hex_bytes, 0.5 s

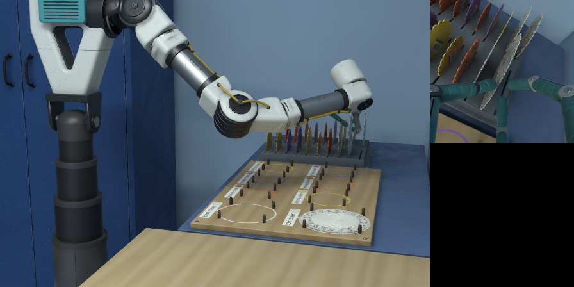R 429 374 1945, 23 61 76, 96 0 -29, 18, tips 0 -15 199, 13 8 199, -13 8 199. Base. Camera 1300, 0 22 98, 100 0 0

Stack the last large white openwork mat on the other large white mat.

7FA7FC915800800800F9780085F7FF7A97D780385B7D1802800800800
